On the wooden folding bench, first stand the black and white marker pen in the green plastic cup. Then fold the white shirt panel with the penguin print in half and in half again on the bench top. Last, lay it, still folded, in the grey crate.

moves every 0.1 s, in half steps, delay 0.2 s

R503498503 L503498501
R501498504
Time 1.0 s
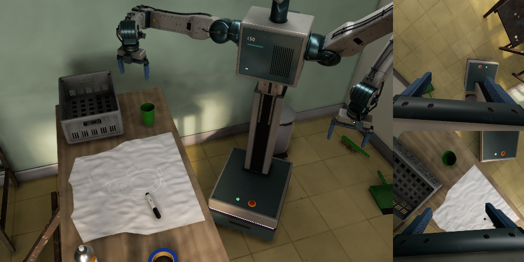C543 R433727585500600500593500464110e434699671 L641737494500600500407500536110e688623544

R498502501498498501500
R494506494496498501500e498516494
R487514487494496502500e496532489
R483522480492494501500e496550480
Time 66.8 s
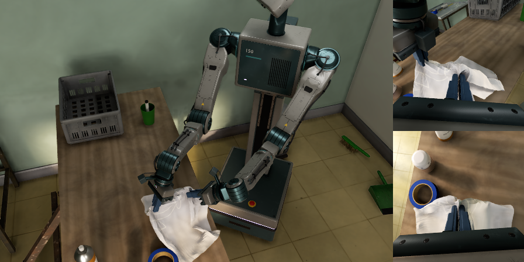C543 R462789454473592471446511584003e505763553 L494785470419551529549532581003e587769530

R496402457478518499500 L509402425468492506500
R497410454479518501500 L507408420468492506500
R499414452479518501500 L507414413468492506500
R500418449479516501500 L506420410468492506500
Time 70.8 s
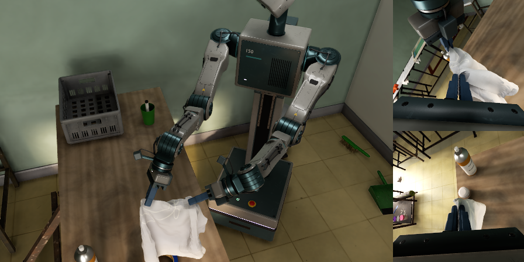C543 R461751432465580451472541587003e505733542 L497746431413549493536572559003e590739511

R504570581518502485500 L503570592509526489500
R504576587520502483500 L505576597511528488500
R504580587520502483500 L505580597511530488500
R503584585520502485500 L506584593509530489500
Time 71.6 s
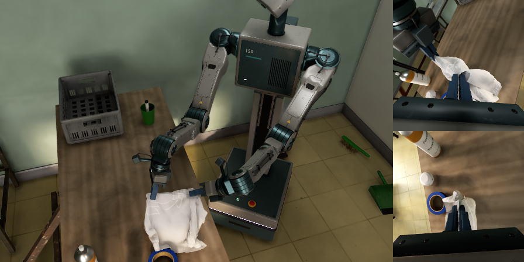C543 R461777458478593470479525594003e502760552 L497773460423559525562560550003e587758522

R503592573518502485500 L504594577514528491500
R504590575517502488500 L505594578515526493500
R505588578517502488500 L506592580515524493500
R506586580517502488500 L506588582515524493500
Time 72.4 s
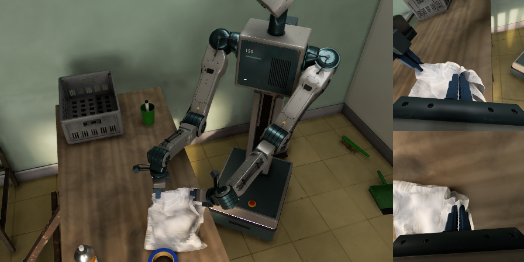C543 R462810485493599491484508598003e499781569 L498807488442559556582545536003e584765529

R504548549510500492500 L504548551506510498500
R503532535509502495522 L508532535506506498522
R504514524 L511514522
R505504522503500497533 L518504515502502499533
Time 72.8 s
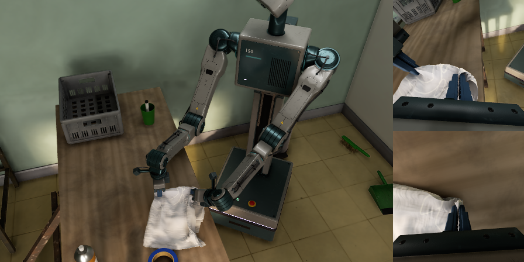C543 R462821496499600498484502599003e498788577 L498818499447557563585542532003e583769533

R504498526 L524498515
R504494530500500500500 L529494518
R503492533 L534494520
R503492533 L534492520
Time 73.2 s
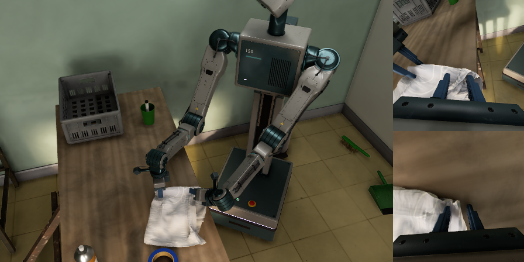C543 R462822500500600500485500599036e497790580 L500819501448556565585542532036e584773536

R502484525498500501500 L531484511
R501474516494500502500 L528472501
R503452508489500504500 L527452491
R503432503485500507500 L528434484
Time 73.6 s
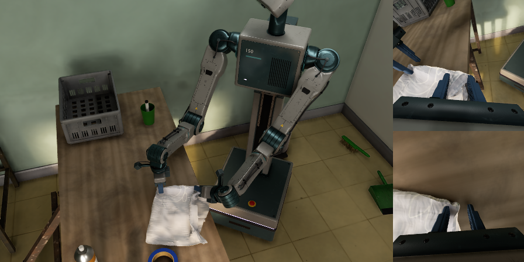C543 R462821505500600499485501599036e497793584 L506818504448556564585541532036e587781542

R503420501482500508500 L529422480
R503422501482500508500 L527422480
R503446501487500504500 L519444487
hold
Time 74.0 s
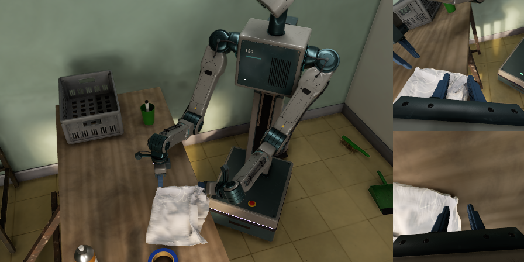C543 R462809505496599489485510598036e496794586 L510807501448556564585541532036e588782542

R501492502498500501500
hold
hold
hold
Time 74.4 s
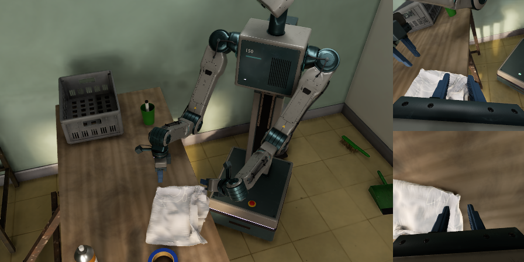C543 R462805505494599485484514598036e495794587 L512802500448556565585541532036e588781541

hold
R504496499 L502496499
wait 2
L504498499
hold
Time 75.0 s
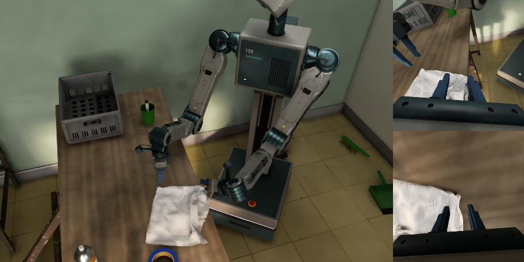C543 R462805505494599485484514598036e495794587 L512802500448556565585541532036e588781540

hold
hold
R509498497499502504500 L511482496499494504500
R518496492496504508500 L523464488499486511500
R535498486494508513500 L544440475497478518500
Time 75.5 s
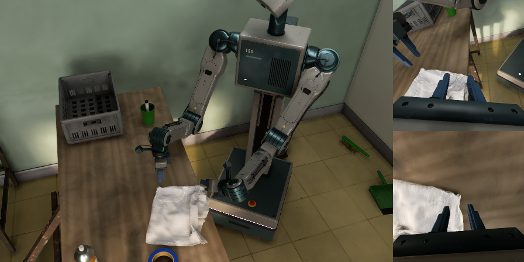C543 R462805505494599485484514598036e495794587 L512802499448556565585541532036e589781540

R551496481492510515508 L563422466496472520500
R566498476495512516500 L579416465491470518500
R575500471499514515518 L592422467487468511500
R579514472508516510500 L600454471482470502500
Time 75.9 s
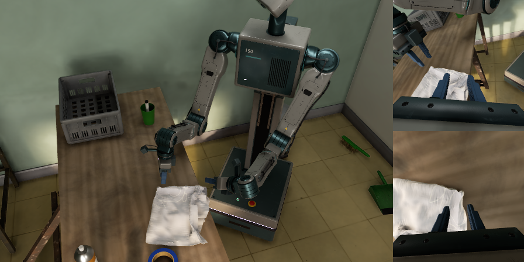C543 R467805503488598482487516598036e503796585 L518794495437552557577549541036e594786542

R578530474516516503520 L597490474481474494500
R558550483520514497500 L570530483482480489500
R533562491522512495500 L541554491483486487500
R512556498517510494500 L516554497487490487500
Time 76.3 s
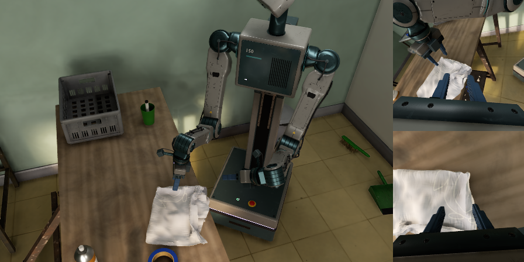C543 R480807498480597487495512599056e520797580 L535785490426555538567555549036e607794544

R501538502511506496500 L503540503492494490500
R501518504 L499518503
R501506504 L501508504497500499500
R503498501502500499500 L503500501
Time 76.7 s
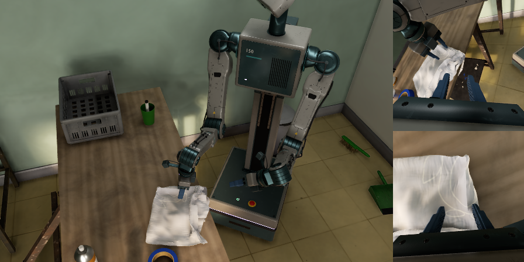C543 R485817497482598499502501600056e523795577 L540794488428564528568555550036e610798548

L503498501
R500496500500500500500
hold
hold
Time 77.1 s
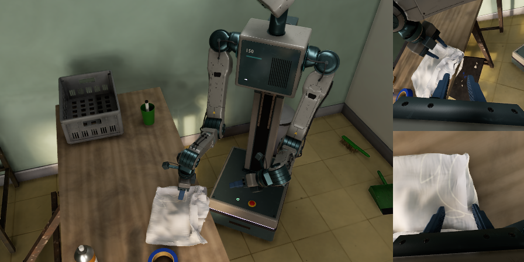C543 R485818497482598501502500600056e523795577 L540795488428564527568555549036e610799549

R501498504
L499496503
hold
hold
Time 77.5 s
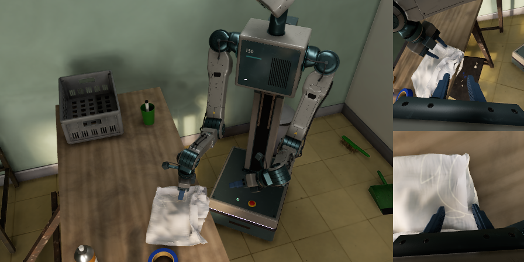C543 R485818497482598501502500600056e523795577 L540795488429564528568555549036e610799549

hold
hold
R500504500 L501498502
R499514498
R499526498
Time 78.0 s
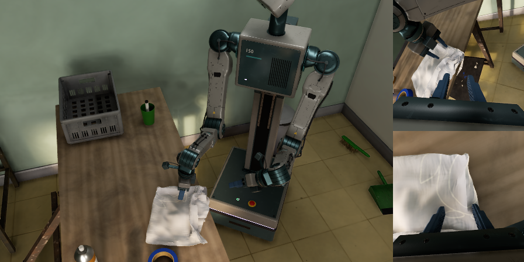C543 R485818497482598500502500600056e523795577 L540795488429564528568555549036e609799549

R500532500
R501528502
R501516502
R501506502
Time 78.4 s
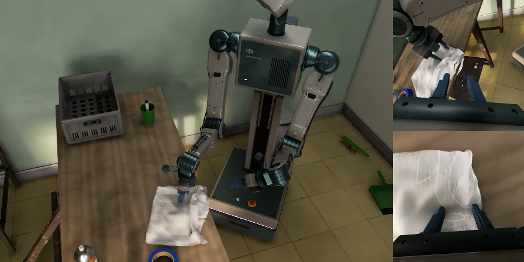C543 R485823496482598501502500600056e523795578 L540795488429564527568555549036e609799549

hold
R501506502502500499497
hold
hold
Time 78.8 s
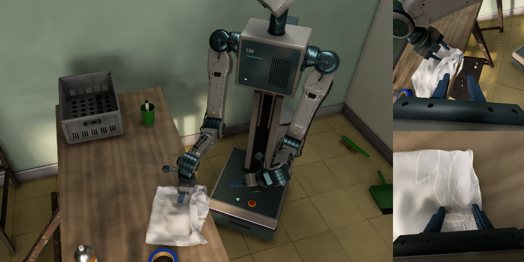C543 R485823496482598500502500600056e522796578 L540795489428564527568555549036e609799549

R501506502500500500500
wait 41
R501508502
hold
R501506502
hold
hold
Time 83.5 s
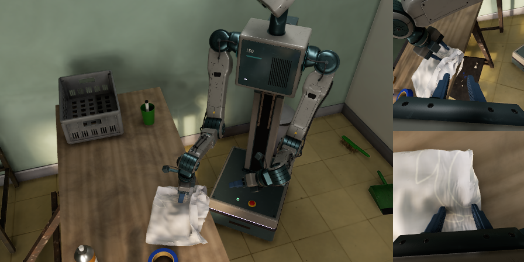C543 R485823496482598500502500600054e523796578 L540795489428564527568555549036e609799549

R501506502500500500497
L500498500
hold
hold
R501506502500500500497
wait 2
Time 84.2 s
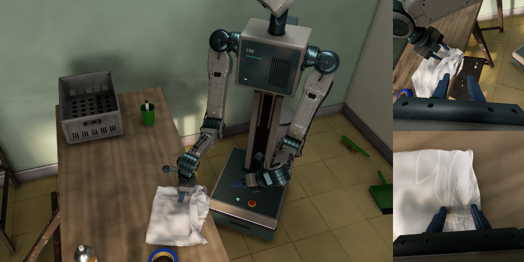C543 R485823496482598500502500600048e523796578 L540795488428564527568555549036e609799549

hold
R501508502502500499497
R501508502502500499508
R501506502
hold
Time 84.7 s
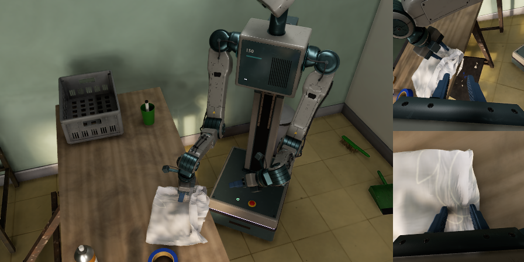C543 R485823496482598500502500600046e523796578 L540795488428564527568555549036e609799549

R501506502500500500497
hold
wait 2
R501508502500500500497
hold
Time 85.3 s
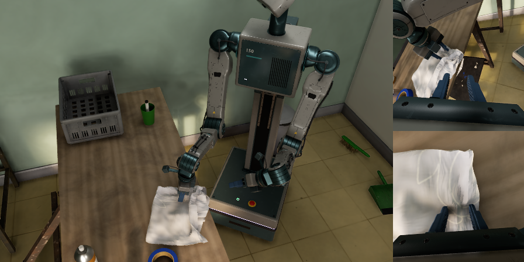C543 R485823496482598500503500600043e523796578 L540795488428564527568555549036e609799549

R501506504
hold
R501506502502500499497
hold
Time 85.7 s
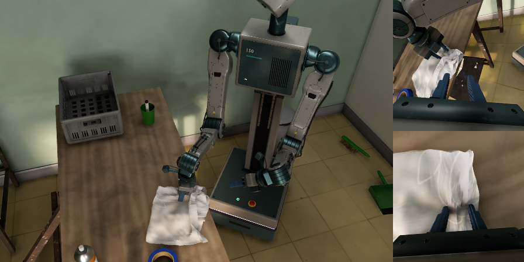C543 R485823496482598500503500600040e523796578 L540795488428564527568555549036e609799549

hold
hold
R501508502500498500497
hold
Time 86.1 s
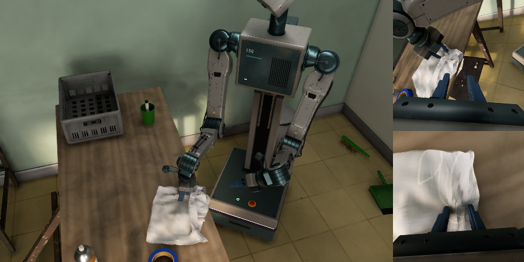C543 R485823496482598501503500600037e522795578 L540795488428564527568555549036e609799549

R499506504
hold
R499506504502500499497
R501508502
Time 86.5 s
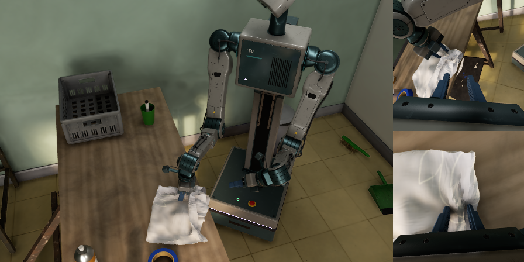C543 R485823496482598500502500600035e523796578 L540795488428564527568555549036e609799549

R501508502
R501506502500500500500
R501506502500500500497
hold
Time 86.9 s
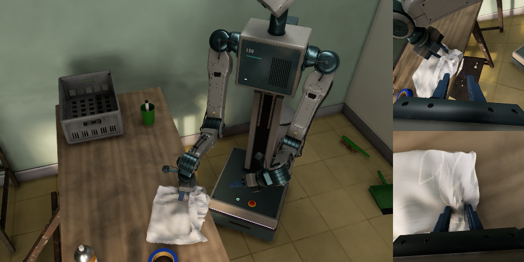C543 R485823496482598500502500600032e522795578 L540795488428564527568555549036e609799549

R501508504500500500497
hold
hold
R501506502502500499500
